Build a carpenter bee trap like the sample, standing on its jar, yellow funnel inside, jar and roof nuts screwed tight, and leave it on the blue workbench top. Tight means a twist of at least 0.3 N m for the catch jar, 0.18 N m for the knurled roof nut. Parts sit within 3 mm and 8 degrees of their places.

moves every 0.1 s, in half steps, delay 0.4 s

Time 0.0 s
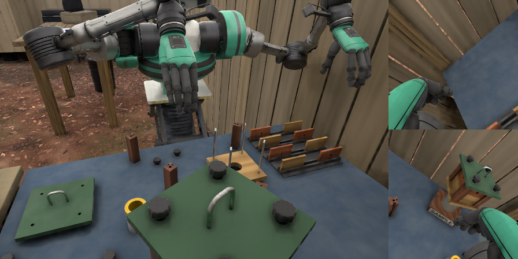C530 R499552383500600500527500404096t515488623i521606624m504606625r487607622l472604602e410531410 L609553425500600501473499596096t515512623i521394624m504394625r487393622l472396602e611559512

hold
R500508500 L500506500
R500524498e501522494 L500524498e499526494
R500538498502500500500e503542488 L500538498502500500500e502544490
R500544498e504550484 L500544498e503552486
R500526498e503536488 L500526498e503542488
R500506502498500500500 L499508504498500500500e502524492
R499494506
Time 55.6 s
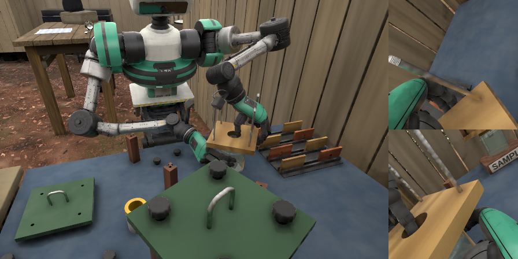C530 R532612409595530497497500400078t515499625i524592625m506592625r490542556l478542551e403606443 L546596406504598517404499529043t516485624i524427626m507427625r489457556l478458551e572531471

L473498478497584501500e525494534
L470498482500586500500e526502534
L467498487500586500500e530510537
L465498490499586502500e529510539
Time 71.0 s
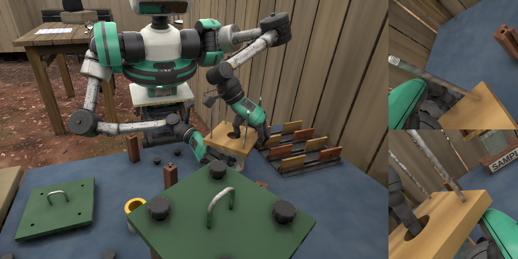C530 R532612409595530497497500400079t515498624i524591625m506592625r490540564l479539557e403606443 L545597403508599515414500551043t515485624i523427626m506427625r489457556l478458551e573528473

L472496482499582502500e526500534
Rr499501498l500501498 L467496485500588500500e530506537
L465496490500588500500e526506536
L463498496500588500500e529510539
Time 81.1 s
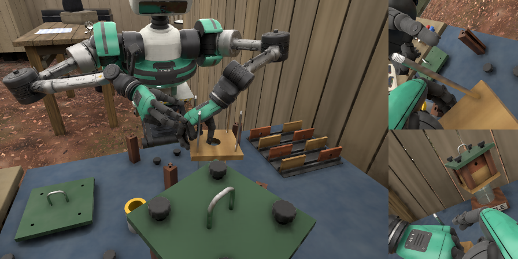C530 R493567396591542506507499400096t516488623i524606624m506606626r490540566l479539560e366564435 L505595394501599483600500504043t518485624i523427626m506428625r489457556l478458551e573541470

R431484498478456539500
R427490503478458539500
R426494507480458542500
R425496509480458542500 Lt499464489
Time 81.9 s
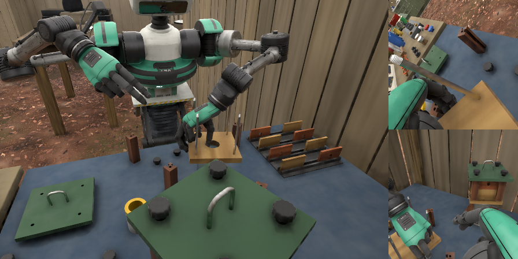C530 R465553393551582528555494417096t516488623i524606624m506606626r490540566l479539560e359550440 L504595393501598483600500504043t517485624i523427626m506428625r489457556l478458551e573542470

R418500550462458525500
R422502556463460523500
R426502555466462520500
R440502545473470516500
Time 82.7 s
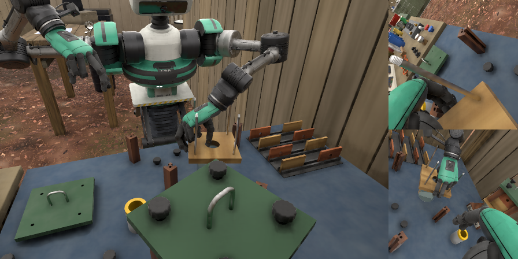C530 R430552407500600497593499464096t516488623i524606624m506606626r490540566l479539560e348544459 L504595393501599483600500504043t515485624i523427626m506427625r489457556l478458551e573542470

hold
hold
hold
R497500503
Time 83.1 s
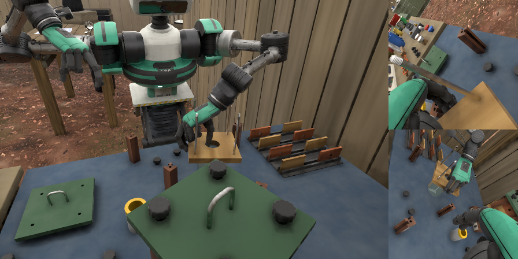C530 R424553411496599487597501474096t516488623i524606624m506606626r490540566l479539560e345542468 L504595393501599483600500504043t515485624i523427626m506427625r489457556l478458551e573542470

hold
hold
hold
hold
hold
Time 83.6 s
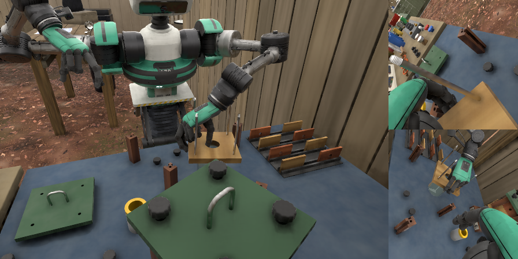C530 R424553411495599487597501474096t516488623i524606624m506606626r490540566l479539560e345542468 L504595393501598483600500504043t515485624i523427626m506427625r489457556l478458551e573542470

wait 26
Lt499465490i499516496
hold
hold
hold
hold
hold
L499498502501500496500t502465490
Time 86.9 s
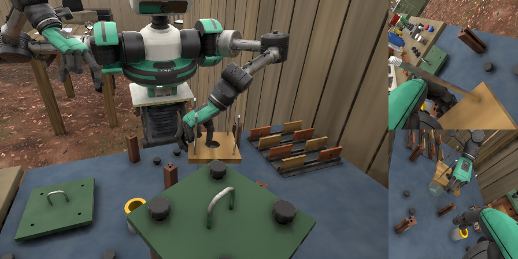C530 R424553411495599487597501474096t516488623i524606624m506606626r490540566l479539560e345542468 L504595393501599483600500504043t514485624i524427626m507427625r489457556l478458551e573542470

L501502504504500495500
L501504504506502494500
L499506502
L499506502
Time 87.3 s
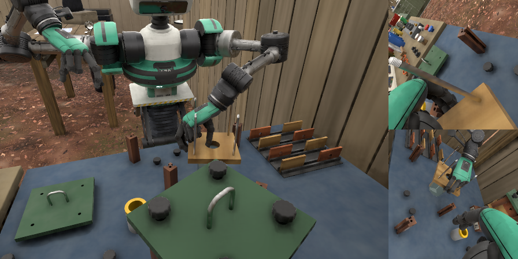C530 R424553411495599488597501474096t516488623i524606624m506606626r490540566l479539560e345542468 L504595393501599483600500504043t513485624i524427625m507427625r489457556l478458551e573542470

L499504502
L499502502
Lt503464490
L500496500
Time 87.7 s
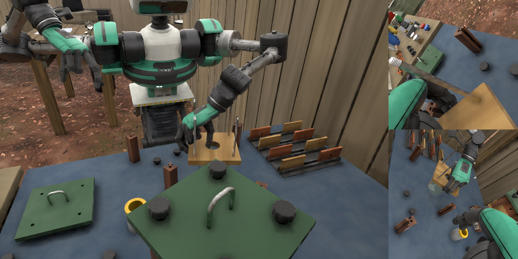C530 R424553411495599487597501474096t516488623i524606624m506606626r490540566l479539560e345542468 L504597394503599486600497503043t514485624i524427625m507427625r489457556l478458551e572542468

hold
hold
L499496502
hold
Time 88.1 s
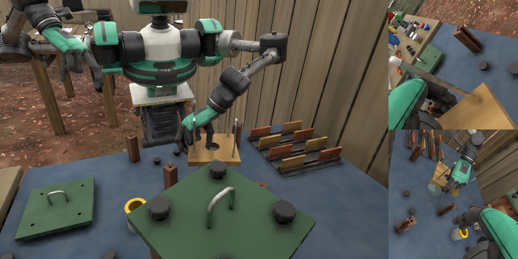C530 R424553411495599487597501474096t516488623i524606624m506606626r490540566l479539560e345542468 L504598394503599486600497504043t514485624i524427625m507427625r489457556l478458551e572542468

hold
Lt504464489
hold
hold
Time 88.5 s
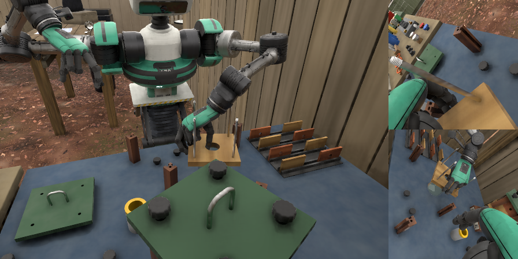C530 R424553411495599488597501474096t516488623i524606624m506606626r490540566l479539560e345542468 L504598394504599486600497503043t514485624i524427625m507427625r489457556l478458551e572542468

hold
hold
hold
hold
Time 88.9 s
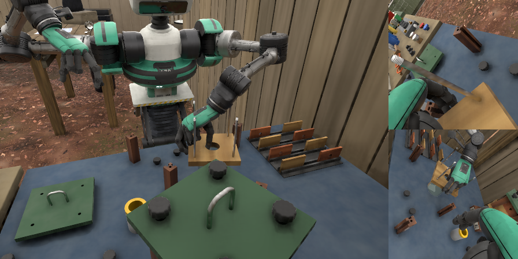C530 R424553411495599487597501474096t516488623i524606624m506606626r490540566l479539560e345542468 L504598394504599486600497503043t515485624i524427625m507427625r489457556l478458551e572542468

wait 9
Lt504464489
hold
hold
hold
hold
Rt499507501i500495501m500498499 Lt503471493i499513497m499514495
Rt499513501i500489501m500492499 L501500503500500500500t501489499i500505500m500505499
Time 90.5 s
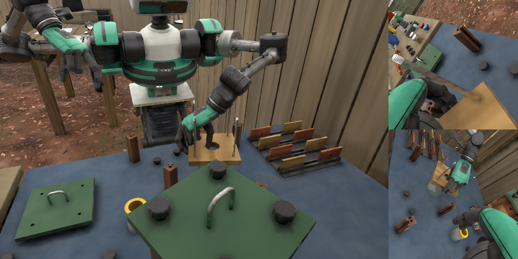C530 R424553411495599487597501474096t516488623i524606624m506606626r490540566l479539560e345542468 L504598394504599486600497503043t516485624i524427625m507427625r489457556l478458551e572542468

Rt500516501i500486501m500488500 Lt500501500i500499500m500499500
Rt500506500i500488500m500487500 Lt500501500i500499500
Rt500505500i500495500m500494500 Lt500501500i500498500m500498500
Ri500497500m500495500 L500500500t500501500i500498500m500498500
Rt500506500m500499500 Lt500503500i500495500m500495500r500500501l500500501
R503502499t500510500i500496500m500496500r500500498l500501498 L500494500t500506500i500490500m500490500r500500503l501502503
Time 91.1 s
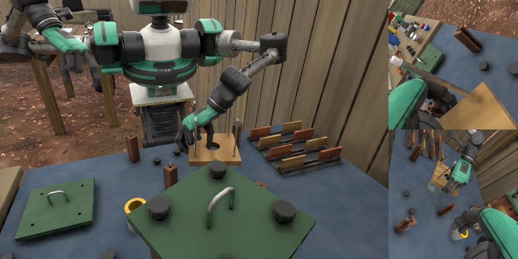C530 R424553411495599487597501474077t515502624i523593626m506596625r490540566l479539560e345542468 L505598394503599486600497503046t515487624i524426626m507426625r489457556l478458551e572542469

R515512482t500500501i501500500m500498500r499500500l501500500 L500472500t500508500i500488500m500488500r500501504l501503504
R529524463t500497500i500501500 L500444500t500505500r500502506l501503504
R542538444500498500500r500500501l500500501 L500424500r500500504l500501504
R550548434 L500412500r500499504l500499503e495460503
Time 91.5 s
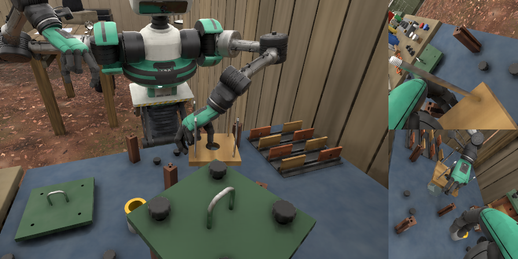C530 R424553411495599487597501474067t515507624i523588625m506590625r490540566l479539560e345542468 L505598394504599486600497503053t515490624i524422626m507422625r490458556l478458552e572542468

R555552430498498499500 L500408500r500500502l501499503e491456501
R558550429 L500408500r500500502l501500502e491460503
R558550427498498499500 L503408505500498500500t500499500r500501501
R556552426498498499500 L511414512500496500500r500501501
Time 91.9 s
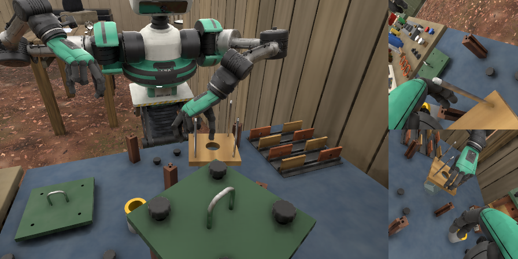C530 R431559402495599488597501475067t515506624i523588625m506588625r490540566l479539560e347544460 L505585394504599486600497503069t515496624i524412626m507412625r490459562l478462557e572539469

R556554426498498499500 L537434534500484500500r500501501
R558552427496498499500 L563452557502472501500e555478575
R560550429 L578464570501466503500e564486593
R558550429496498499500 L579470573499466502500e559496600
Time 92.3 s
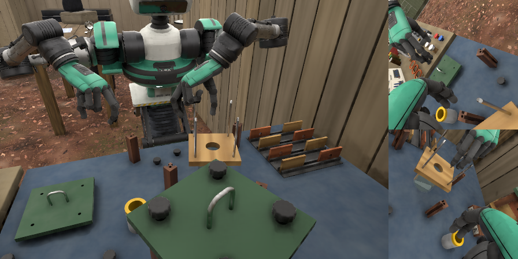C530 R443570387496599488597501476068t515506624i523588625m506588625r490540566l478539560e356550444 L505565395504599485600497504069t515496624i524411626m507411625r490459565l479461559e570530469

R556552426e565518457 L579478573499466502500e551506599
R555552426498498499500 L579484573502466501500e544514601
R551548429 L579490573502466501500e536520601
R546550438 L581498574502466501500e529530601
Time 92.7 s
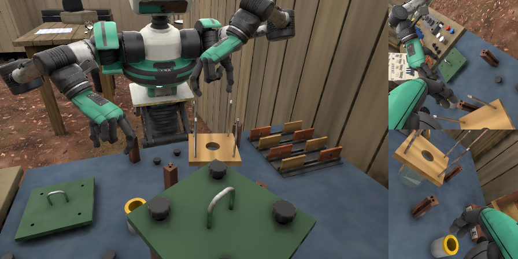C530 R455582371496599488597501477068t515506624i523588625m506588625r490540566l478539560e369557431 L519556406506599486597498525069t515495624i524411626m507411625r490460566l479461559e580526483

R530546460496498499500 L583498574502466501500
R515540482 L580500575502466501500
R502528494 L577500572500466500500
L573498567500466500500
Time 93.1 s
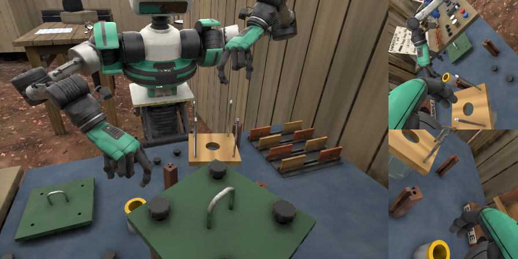C530 R466593356497599488598501479068t515506624i523588625m506588625r490540566l478539560e383561422 L536553422508599488588499548069t515495624i524411626m507411625r490460566l479461559e590529505

L562500555502472501500
L545502541502480501500
L523500520
L506498506
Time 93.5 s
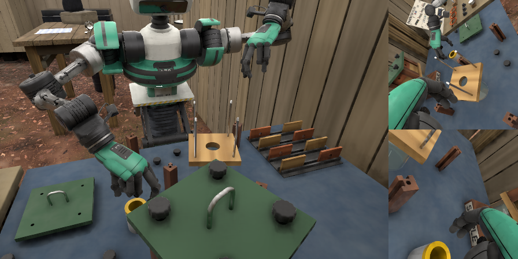C530 R470601352497599487598500480068t515506624i523588625m506588625r490540566l478539560e390564420 L553553437510599489572500569069t515495624i524411626m507411625r490460566l479461559e593538526

hold
hold
L500500500
hold
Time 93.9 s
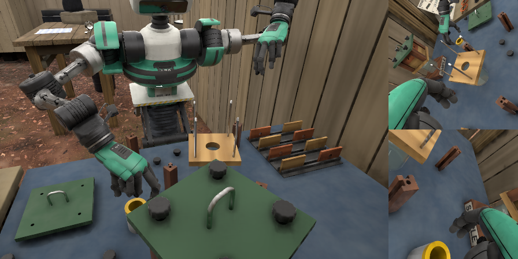C530 R470600352497599486598500480068t515506624i523588625m506588625r490540566l478539560e389564420 L561553444511599491564500577069t515495624i524411626m507411625r490460566l479461559e592543537

R500498500
L500502500
hold
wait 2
R501516498
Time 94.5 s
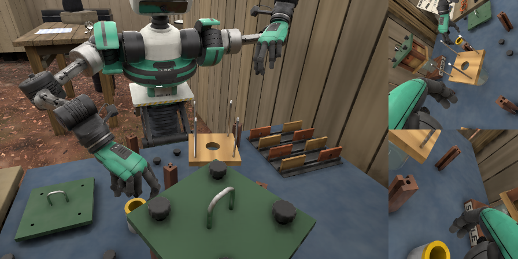C530 R469600352497599486598500480068t515506624i523588625m506588625r490540566l478539560e389564420 L561553444511599491564500577069t515495624i524411626m507411625r490460566l479461559e592543536

R499534497
R499540497
R498534499
R500520500 L500498500
hold
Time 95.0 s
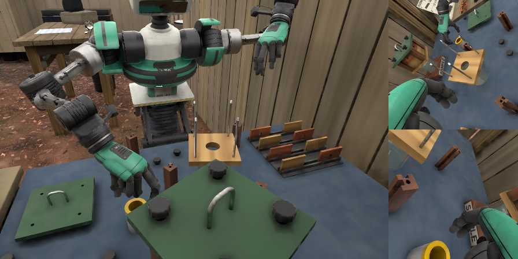C530 R470601351498599486598500480068t515506624i523588625m506588625r490540566l478539560e390565420 L561553444511599491564500577069t515495624i524411626m507411625r490460566l479461559e592543537

hold
hold
Rt500506500i500496500m500495500 L500500500
hold
